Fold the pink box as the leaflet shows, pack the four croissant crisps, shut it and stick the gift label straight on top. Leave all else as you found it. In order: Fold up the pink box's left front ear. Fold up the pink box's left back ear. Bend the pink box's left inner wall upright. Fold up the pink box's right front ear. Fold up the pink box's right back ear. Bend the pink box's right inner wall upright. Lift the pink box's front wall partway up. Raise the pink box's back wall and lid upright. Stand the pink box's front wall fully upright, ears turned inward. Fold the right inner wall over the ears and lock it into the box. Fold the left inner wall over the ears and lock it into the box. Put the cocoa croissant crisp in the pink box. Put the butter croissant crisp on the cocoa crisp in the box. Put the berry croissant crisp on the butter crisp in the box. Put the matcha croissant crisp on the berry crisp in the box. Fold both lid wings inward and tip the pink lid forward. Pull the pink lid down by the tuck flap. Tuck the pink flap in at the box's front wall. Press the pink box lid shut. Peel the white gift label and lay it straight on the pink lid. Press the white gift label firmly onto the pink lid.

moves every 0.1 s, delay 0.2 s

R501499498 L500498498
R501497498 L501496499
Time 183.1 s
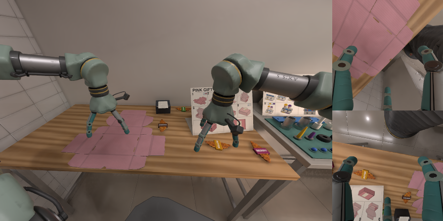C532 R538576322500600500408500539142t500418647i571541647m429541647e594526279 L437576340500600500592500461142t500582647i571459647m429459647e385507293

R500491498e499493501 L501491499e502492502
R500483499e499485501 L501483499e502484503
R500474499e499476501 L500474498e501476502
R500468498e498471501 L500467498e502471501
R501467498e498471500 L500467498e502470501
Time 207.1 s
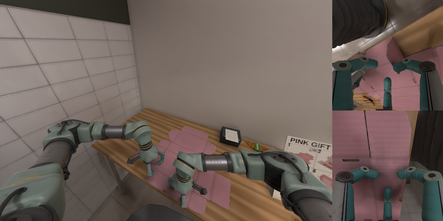C532 R514655310500600500413500450045t500470633i527515632m474515633e579577291 L482639330519598489416522549041t500523629i527484633m473484633e400575326

Rt500498502 L521522487500500500500t500505502
Ri500504504m495502503 L518525489501500501500t500504501
Rt500497502 L516523490502500502500
L511498494
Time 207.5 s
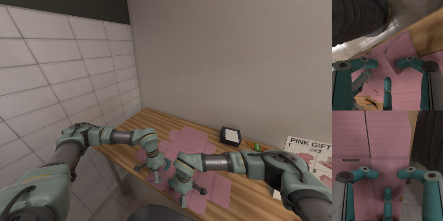C532 R514655309500600500413500450045t500470633i527515632m474515633e579577291 L489646325520597488416523549046t500531634i527484633m473484633e407580328

L506469497
L502445499
R500509499i500505504 L500442502
R501497499m494503503 L499462519500500501500t500499499
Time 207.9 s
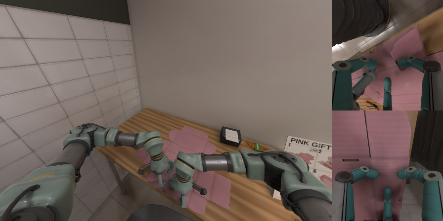C532 R514655309500600500413500450045t500470633i527515632m474515632e579577291 L493644323518598490415521549048t500533634i527484633m473484633e412582330

R502485502t500497502 L498488540500500502500t500498499e503484505
R511482517 L496508556e506491504
R521485535t500500499i501501500m501500499 L495515561501500502500e508496504
R530492549t500502498i500497497m504498498 L495515561
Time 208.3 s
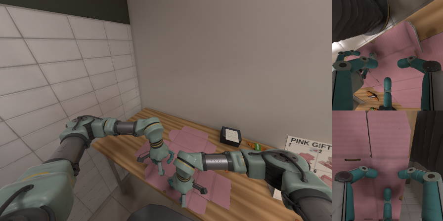C532 R514654309500600500413500450050t500468634i526518635m470517635e579576291 L492632328517598490415520549047t500532633i527484633m473484633e412574332

R533497554i500496497 L496516560502500502500
R533498555 L496516561
R533499555t500500501 L496516561502500502500
R533498556 L495516561502500502500
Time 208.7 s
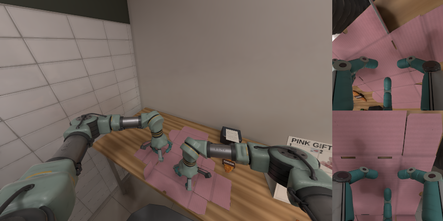C532 R522651322500600500413500450048t500469633i527517634m472516634e581572290 L491638349516598491415518549046t500531633i527484633m473484633e415573332

R533499555t500500501 L495516560502500502500
R532498554t500500499 L495515560502500502500
R531499551 L496514557
R522498536m501500499 L497509541502500501500
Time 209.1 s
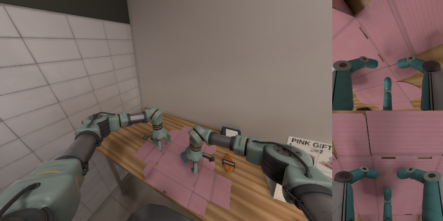C532 R534651344500600500413499450047t500469634i527516633m472516633e578571291 L489644372513599491415516550046t500531633i527484633m473484633e424574335

R513498519 L498504521
hold
hold
hold
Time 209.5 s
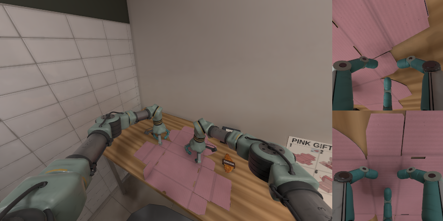C532 R541651355500600500413499450046t500469633i527516633m473516632e570572293 L488648385512599492415514550046t500531633i527484633m473484633e435575336

hold
hold
hold
R501499498 L501500499
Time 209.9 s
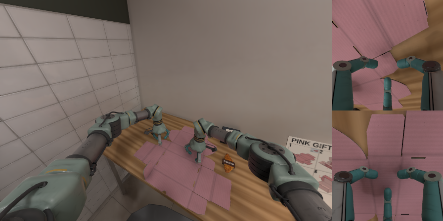C532 R541651356500600500413500450046t500469633i527516633m473516632e570572293 L488648385512599493415514550046t500531633i527484633m473484633e435575337

R501499497
hold
L501499498
hold
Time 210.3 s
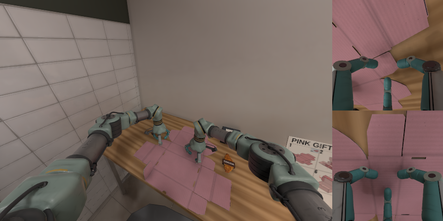C532 R542651356500600500413500450046t500469633i527516633m473516632e570572293 L488648386512599493415514550046t500531633i527484633m473484633e436575337

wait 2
R500506498 L501505498
R501513498 L501513498
R501520498 L501518498
R501520498 L501518498
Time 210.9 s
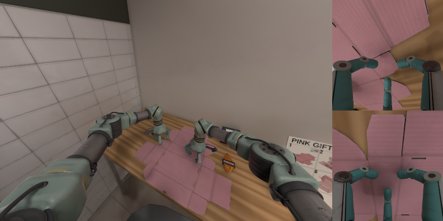C532 R542651356500600500413500450046t500469633i527516633m473516632e570572293 L488649386512599493415514550046t500531633i527484633m473484633e436575337

R500513498 L504511496
L508505494
Rm499499502 L509500495
R501510498t500500502 L509497495
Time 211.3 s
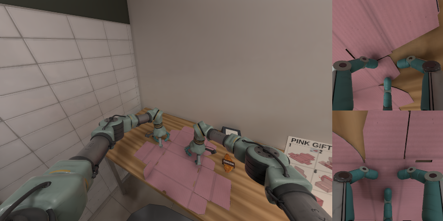C532 R542655356500600500413500451046t500469632i527516631m474516631e568576293 L489654386512599493415514550046t500531633i527484633m473484633e438579337

L507493496
Ri500501503 L506489496t500499499
Rm498499503 L505487497t500497498
Rt500500503i500500504 L505486497499500499500t500495498
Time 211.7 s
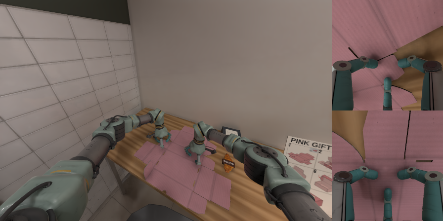C532 R542656357500600501413500450046t500469631i527515631m474516631e568576294 L491655385512599493414514550048t500533634i527484633m473484633e439579337

Rm497499504 L506486496t500494498
L507484496t500493497
Ri500501504 L511481493499500498500
L516477490498500498500t500492497
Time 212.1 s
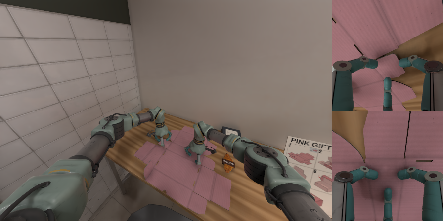C532 R542655357500600501413500450045t500469632i527515631m474516632e568576294 L492650385512599493414514550049t500535634i527484633m473484633e438577338

Rm496499503 L522476487498500497500t500492497
Rt500499502i500501504 L527478484497500497500t500491497
Rm495499503 L531485482497501496500t500491497
L533491481497501496500
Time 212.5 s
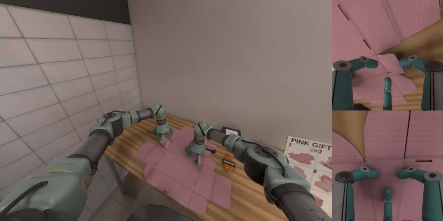C532 R543655357500600501413500450045t500470633i527515632m475516632e568576294 L495643383514599493414516549048t500534632i527484633m473484633e438573339

Rt500499502 L532498481497501495500t500497502
Rm494499503 L530503482497500496500t500501505
L528510483t500504506
R501512497t500498502 L527516484t500507506
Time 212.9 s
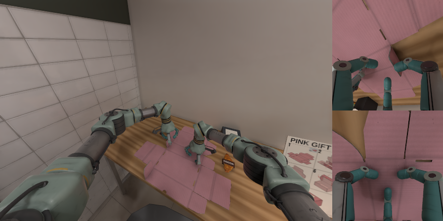C532 R542655357500600501413500450045t500470633i527515632m474516632e568576295 L505638378518598490415520549041t500523627i527484633m473484633e441572339

L525520486t500506504
Rm494500503 L522522487501500500500t500505502
Ri501502504 L519525489501500501500t500504501
L516523491502500502500t500503501
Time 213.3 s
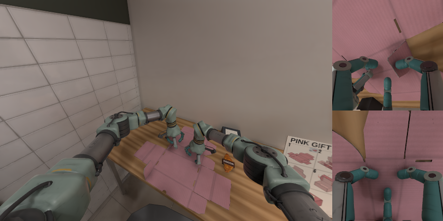C532 R542655357500600500413500450045t500469633i527515632m474515632e568576294 L514643372520597488416523549045t500528633i527484633m473484633e445576339

L511499494501500502500t500503501
Rt500498502 L506469497
Rm494501503 L502445499t500501500
R501509497m494501504 L497441500
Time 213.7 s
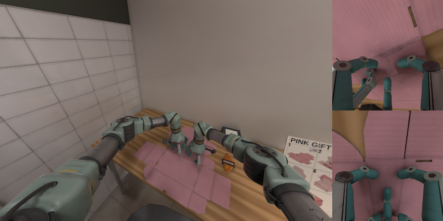C532 R542655357500600500413500450045t500469633i527515632m473515632e568576294 L519650369518598489416521549047t500532634i527484633m473484633e450580338

R501497497i501502505 L480461501500500501500t500498498
R499485495 L460485504
R489483483t500498502 L443504505500500502500t500498498
R477485470t500500499i502501501m499501500 L437509504
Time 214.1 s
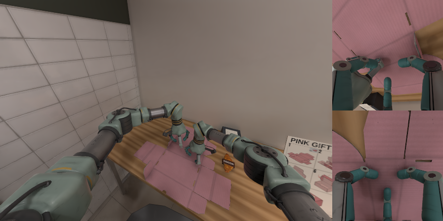C532 R542655357500600500413500450045t500469633i526515633m473515633e568575294 L518632369518598490415520549048t500533634i527484633m473484633e447569340

R468492457t500501498i500499497m504500497 L435510503501500502500
R466496453i499499496m505500497 L436510502
R466498453 L437511504501500502500
R468499456t500500501 L438511505501500502500
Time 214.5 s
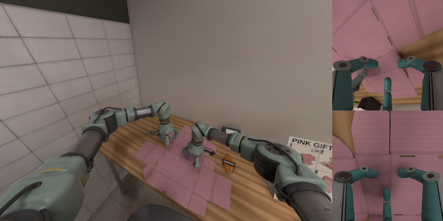C532 R537651350500600500413500450051t500468634i528517637m469516636e574571292 L501634369516598490415519549046t500531632i527484633m473484633e429569336

R477499469 L438512506501500502500
R488499483 L437511505501500502500
Rt500501499 L437511505501500502500
L440511504501500502500
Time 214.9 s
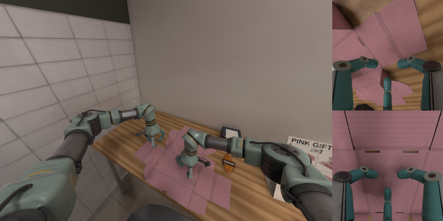C532 R525651335500600501413500450047t500468634i527516633m473516633e577571291 L477639372514599492415516550046t500531632i527484633m473484633e414570332

Rt500500499 L458517503501500502500
L478520500
L495517499
hold
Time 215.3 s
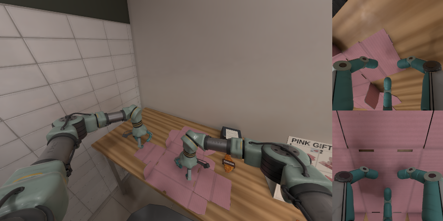C532 R524651333500600500413500450046t500469633i527516633m473516633e577571291 L459643374513599493414514550046t500531632i527484633m473484633e403570327

hold
hold
hold
hold
